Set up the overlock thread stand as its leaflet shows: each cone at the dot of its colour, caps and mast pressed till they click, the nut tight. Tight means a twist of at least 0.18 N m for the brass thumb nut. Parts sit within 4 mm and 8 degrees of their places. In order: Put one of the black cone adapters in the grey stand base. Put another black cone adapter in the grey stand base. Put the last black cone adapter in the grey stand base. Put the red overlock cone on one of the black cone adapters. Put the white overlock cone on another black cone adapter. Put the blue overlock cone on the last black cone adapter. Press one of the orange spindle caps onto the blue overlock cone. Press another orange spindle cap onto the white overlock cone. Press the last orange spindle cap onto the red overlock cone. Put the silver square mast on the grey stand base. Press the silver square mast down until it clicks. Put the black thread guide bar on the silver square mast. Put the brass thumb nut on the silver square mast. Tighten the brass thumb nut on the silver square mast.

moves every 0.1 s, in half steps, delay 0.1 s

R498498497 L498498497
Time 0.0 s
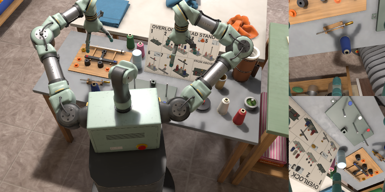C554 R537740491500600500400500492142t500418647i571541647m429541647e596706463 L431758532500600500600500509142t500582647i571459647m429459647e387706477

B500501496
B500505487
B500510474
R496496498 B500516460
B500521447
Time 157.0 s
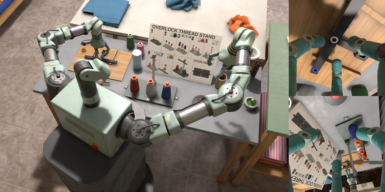C554 R585756479473596512409478466067t500459647i536521647m464521647e579715406 L426817563499600500429500570040t500527647i525485646m475486646e369752522

L499540498t500491497i489507496m511506496
L499532498t500501500i500501500m501501500
L499520498t500503501i502499501m498499501
Li505497502
hold
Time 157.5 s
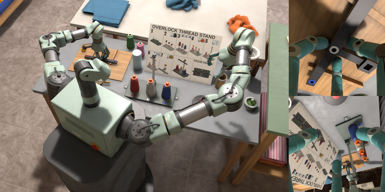C554 R585756479473596512409478466067t500459647i536521647m464521647e579715406 L426825563500600500428500570034t500526646i522488646m479488646e370756522

hold
Lt500496500i497502500m503502500
Lt500495500i496502500
Lt500495500i496502500m504502500
Lt500495500i496502500m504502500
Lt500495500i496502500
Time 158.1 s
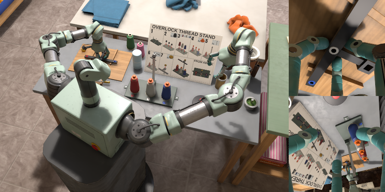C554 R585756479473596512409478466067t500459647i536521647m464521647e579715406 L426825563500600500428500570028t500521647i520489646m481489646e370756522

Lt500497500i499500500m504502500
Lt500501500m504502500
Li500500499m504502500
Lm505502500
Lm505503500
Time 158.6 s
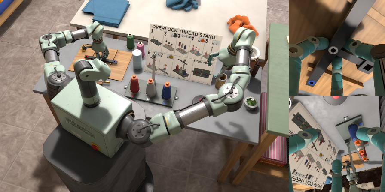C554 R585756479473596512409478466067t500459647i536521647m464521647e579715406 L426825563500600500428500570025t500520647i520489647m484491647e370756522

Lm505503500
Lt500495498i494503498m506503497
Lt500486494i484509492m515508490
Lt500480489i475514485m523512482
L501494497t500480489i473515483m524513481
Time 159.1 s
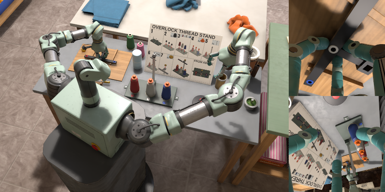C554 R585756479473596512409478466067t500459647i536521647m464521647e579715406 L426825563500600500428500570018t500517646i519489646m488494646e370756522

L502478496t500482490m523512483
L505456492
L519428481i474514484m523512484
L539410467
L559400450
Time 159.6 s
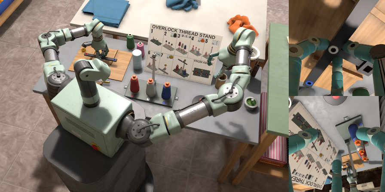C554 R585756479473596512409478466067t500459647i536521647m464521647e579715406 L428818562500600500428500570017t500516645i519490646m489495645e369754522

L570400441500498500500
L575402435
L577404434
L577404434
L577404434
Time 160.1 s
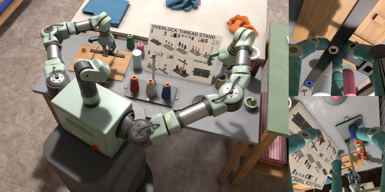C554 R585756479473596512409478466067t500459647i536521647m464521647e579715406 L443797550500600500428500569017t500516645i518490646m489495645e375745525

L575404435
L577404434
L575404435
L576402433
L574402434
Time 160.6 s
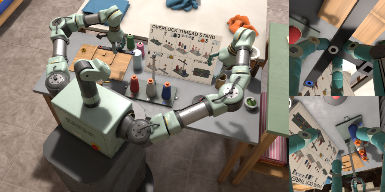C554 R585756479473596512409478466067t500459647i536521647m464521647e579715406 L459777536499600500428500569017t500516645i518490646m489495645e389735528

L576404433
L575404435
L579408433m523511485
L583422429499498498500
L589442423
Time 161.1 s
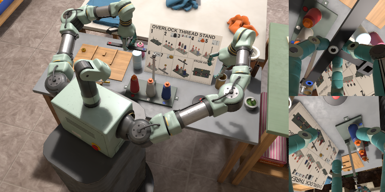C554 R585756479473596512409478466067t500459647i536521647m464521647e579715406 L476757522499600500428500569017t500516645i518490646m489494645e407721528

L595470417
L598490415i473514483
L598504415
L592506421
L575504435
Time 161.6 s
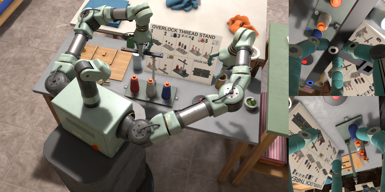C554 R586756479473596512409478466067t500459647i536521647m464521647e579715406 L496753505500600500427500568017t500516645i518489646m489494645e430716523

L554502451
L530502472
L511500487
hold
hold
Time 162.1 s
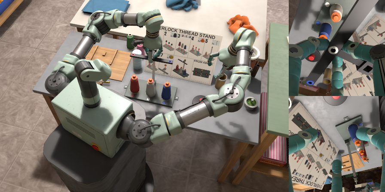C554 R586756479473596512409478466067t500459647i536521647m464521647e579715406 L506754497500600500427500568017t500516645i518489646m489494645e442717518

hold
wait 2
L496498500
L494498501
hold
hold
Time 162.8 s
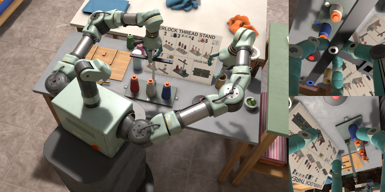C554 R586756479473596512409478466067t500459647i536521647m464521647e579715406 L506754497500600500427500568017t500516645i518489646m489494645e442717518

Lm523510485
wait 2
L497500499500502500500
L496504500500504500500e505512501
L493508500498508501500
L491510501498508501500
L492510502497510502500
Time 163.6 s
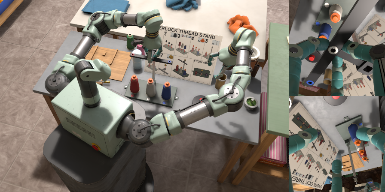C554 R586756479473596512409478466067t500459647i536521647m464521647e579715406 L506755497500600499428500570017t500516645i518489646m489494645e442718518

L494512501
L494512501498506501500
L495512499
L496512500
L497512499500502500500
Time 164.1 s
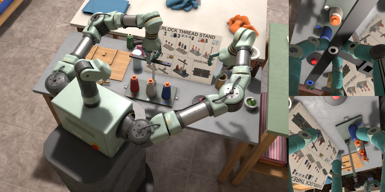C554 R586756479473596512409478466067t500459647i536521647m464521647e579715406 L505758498499600498432501573017t500516645i518489646m489494645e442720519

L497512499t500483491i473515482m524509485
L496512498
L496512498
L497512499
L497512499
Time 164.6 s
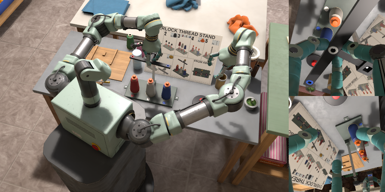C554 R586756479473596512409478466067t500459647i536521647m464521647e579715406 L505761498498600498433501574017t500516645i518489646m489494645e442722519

L497512499
L497512499
L497512499
L497512499
hold
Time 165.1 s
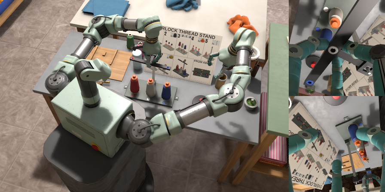C554 R586756479473596512409478466067t500459647i536521647m464521647e579715406 L505764498498600498433501574017t500516645i518489646m489494645e442725520

hold
hold
Lt500487494i478511487m518507490
Lt500496498i492504497m506502497
Lt500501500i501500500m499500500
L496494500t500502500i502499500m498499500
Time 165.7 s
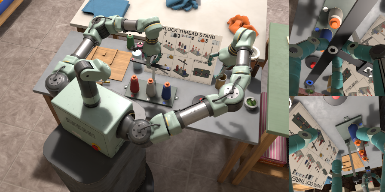C554 R586756479473596512409478466067t500459647i536521647m464521647e579715406 L505765498499600498433500574018t500516645i519489646m488494646e442726520

L495476499t500503500i502499500m498499500
L490458503500498500500t500504500i503499500m497498500
L469446521500492500500t500513501i509495500m486492500
L440448544500484500500t500511501i508496500
L409464567500476500500i504498500m490494501
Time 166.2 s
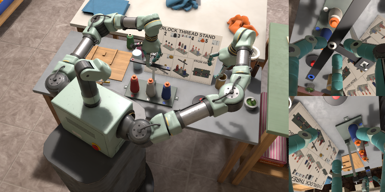C554 R586756479473596512409478466067t500459647i536521647m464521647e579715406 L504760499498600498432500573030t500523645i523486646m483491646e440722520

L393482579502470499500
L389504584502468499500i499501500
L389522584501468502500i499501500
L394538581501470502500e392540523
L395550578501472502500
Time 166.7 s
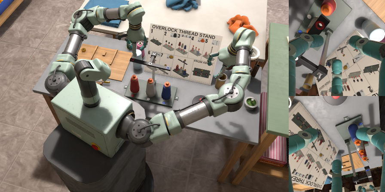C554 R585756479473596512409478466067t500459647i536521647m464521647e579715406 L483757515499600498418501558046t500530646i527484646m473485647e418721527

L399558576500472500500
L397560577500472500500
L399562576501472502500
L400560577503472501500
L399562576503472501500
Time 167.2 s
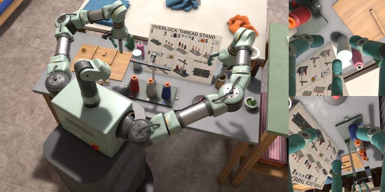C554 R585756479473596512409478466067t500459647i536521647m464521647e579715406 L462769532499600498408500540046t500530646i527485646m473485647e395731529

L400560577502472499500
L399562576500472500500
L400560575500472500500
L400562575501472502500
L401560576503472501500
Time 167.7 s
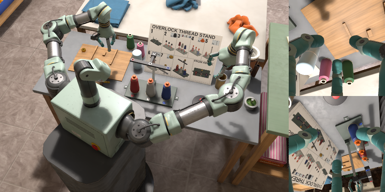C554 R585756479473596512409478466067t500459647i536521647m464521647e579715406 L441783548500600498402500520046t500530646i527485646m473485647e376739526

L400560577503472501500
L400560577503472501500
L399560576503472501500
L400560575503472501500
L400560575502470499500
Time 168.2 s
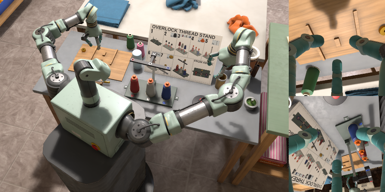C554 R585756479473596512409478466067t500459647i536521647m464521647e579715406 L420796565500600499400500499046t500530646i527485646m473485647e365745521

L402560574502472499500
L405560572502472499500
L413560565503476501500
L434556549503480501500
L458548530
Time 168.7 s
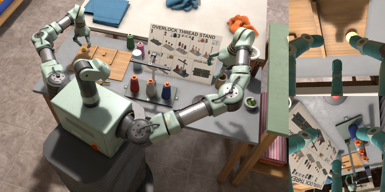C554 R585756479473596512409478466067t500459647i536521647m464521647e579715406 L400810581501600499402500479046t500530646i527485646m473485647e364750520

L482530513
L494512501501498502500
hold
hold
hold
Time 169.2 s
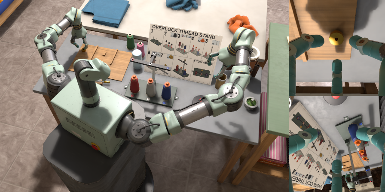C554 R585756479473596512409478466067t500459647i536521647m464521647e579715406 L394817585500600500404500473046t500530646i527485646m473485647e366753520

hold
hold
L503496498
L505494497
hold
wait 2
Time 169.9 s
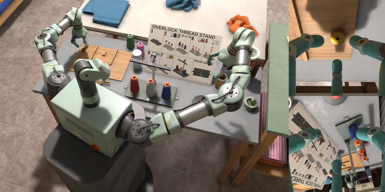C554 R585756479473596512409478466067t500459647i536521647m464521647e579715406 L395816585500600500404500473046t500530646i527485646m473485647e366753521

L498510497t500497500i497502500m504502500
L496522498t500498500i496502499m505502499
L496536498t500491497i487507495m513507495
L499540498t500499500i497501499m503502499
L501538497t500492498i490506497m510506496
L501532497t500503502i505497503m495497503
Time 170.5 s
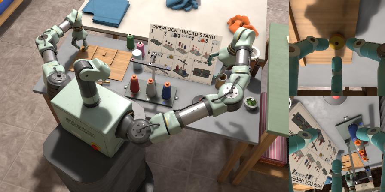C554 R585756479473596512409478466067t500459647i536521647m464521647e579715406 L394821585500600500404500473028t500524645i519489644m482490644e367755521

L498520497
hold
hold
L501496497
Lm499499500
Lt500496500i496502500m504502500
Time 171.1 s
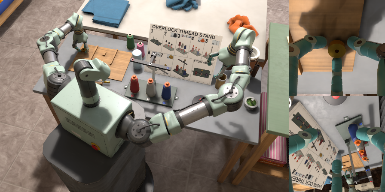C554 R585756479473596512409478466067t500459647i536521647m464521647e579715406 L394826585500600500404500473037t500527647i523486647m478487647e367758520

Lt500495500m505503500
Lt500495500i496503500
Lt500495500i496503500m505503500
Lt500495500i496503500m505503500
Lt500495500i495503500m505503500
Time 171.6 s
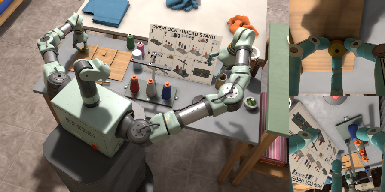C554 R585756479473596512409478466067t500459647i536521647m464521647e579715406 L394826585500600500404500473025t500521647i519489647m483490647e367758520

Lt500498499i496502498m504502498
Lt500493497i490505495m510506495
Lt500488494i485509491m515509491
Lt500486493i484509491m516510490
L501494497
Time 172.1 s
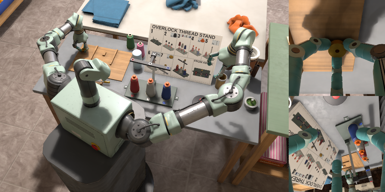C554 R585756479473596512409478466067t500459647i536521647m464521647e579715406 L394826585500600500404500473021t500519647i517491646m485491647e367758520

L502478496t500487494
L509456492
L529434478502502499500
L554422462502504499500
L580424447500506500500
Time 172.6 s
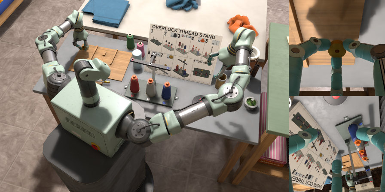C554 R585756479473596512409478466067t500459647i536521647m464521647e579715406 L397819584500600500403500474021t500519646i517490646m485491646e366755520

L594426438500508500500
L600432434497508499500
L602434433499508498500
L604434432499508498500
L602434433500508500500
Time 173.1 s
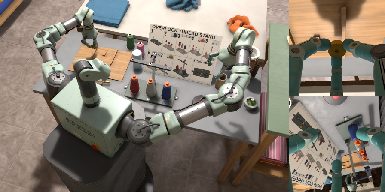C554 R585756479473596512409478466067t500459647i536521647m464521647e579715406 L417805571500600500402500479021t500519646i517490646m485491646e366750521

L603434430498508501500
L602434433498508501500
L602434433500508500500
L602434433499508498500
L602434433499508498500
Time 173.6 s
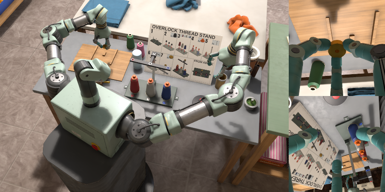C554 R585756479473596512409478466067t500459647i536521647m464521647e579715406 L438791557500600500401500485021t500519646i517490646m485491646e375745525

L602434433499508498500
L602434433500508500500
L601434432500508500500
L601434432500508500500i485510492m514511492
L601434432e598452504
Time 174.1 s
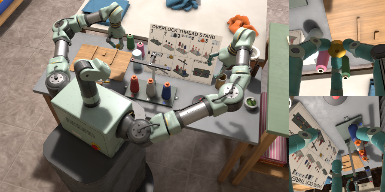C554 R585756479473596512409478466067t500459647i536521647m464521647e579715406 L460778543500600500400500491021t500519646i517490646m485491646e392738529

L600434434499506498500
L600434434500508500500
L600434434500508500500
L600434434500508500500
L599434433499508498500
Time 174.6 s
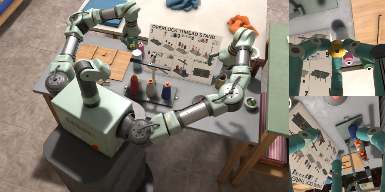C554 R585756479473596512409478466067t500459647i536521647m464521647e579715406 L482764529500600500400500496021t500519646i517491646m485491646e413727528

L599436433499508498500
L598444434499508498500
L595456437500508500500
L578476448
L558492460
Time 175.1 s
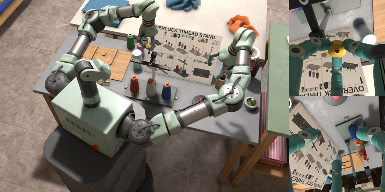C554 R586756479473596512409478466067t500459647i536521647m464521647e579715406 L504753516499600500400499502021t500519646i517491646m485491646e435717521

L530502477501502497500
hold
hold
hold
hold
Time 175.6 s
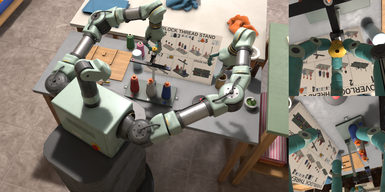C554 R585756479473596512409478466067t500459647i536521647m464521647e579715406 L510753512500600500400500503021t500519646i517491646m485491646e443716517

hold
hold
L496498500
L494498501
hold
hold
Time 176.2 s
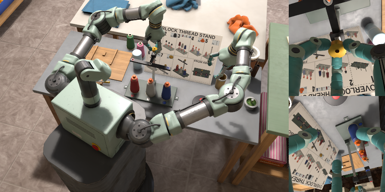C554 R586756479473596512409478466067t500459647i536521647m464521647e579715406 L510753512500600500400500503021t500519646i517491646m485491646e443716517

hold
L496498498
L496502498
L496508498
L497512499
L497512499
L497512499
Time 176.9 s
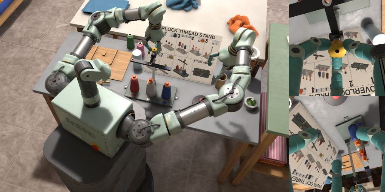C554 R586756479473596512409478466067t500459647i536521647m464521647e579715406 L509755512500600500400500503021t500519646i517491646m485491646e442718518

L497512499500500500500
L497512499
L497512499
L496512498
L497512499
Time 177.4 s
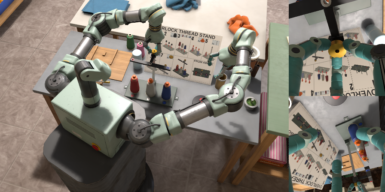C554 R586756479473596512409478466067t500459647i536521647m464521647e579715406 L510758512500600500400500503021t500519646i517491646m485491646e442720518

L497498499i486510492m514511491
hold
L497496499
hold
hold
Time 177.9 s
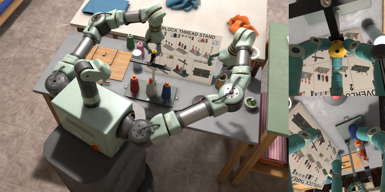C554 R586756479473596512409478466067t500459647i536521647m464521647e579715406 L510758512500600500400500503021t500519646i517491646m485492646e442720518

hold
L497498499500516500500t500488494i487509493m512510492
L497496499500536500500t500489495i489508494m510509494
L497496499500574500500t500490495i491507495m509508494
L497496499500606500500t500491496i492506496m508507495
L496496500500630500500
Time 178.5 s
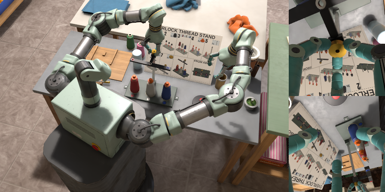C554 R586756479473596512409478466067t500459647i536521647m464521647e579715406 L510758512500600500402500521022t500520646i517491646m484492646e442719518

L496496500500638500500t500492496i493506496m508506496
L496496500499640498500t500492497i493506497m507506497
L497496499499640498500
L497496499499640498500
L497498499502642499500m507506496e501484495
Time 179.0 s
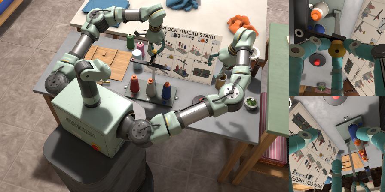C554 R586756479473596512409478466067t500459647i536521647m464521647e579715406 L510758512500600500463500593022t500520646i517491647m484492647e441713517

L498498501502642499500t500493497i493506496
L498498501502642499500
L497496502500640500500
L498496501500640500500
L498496501500640500500
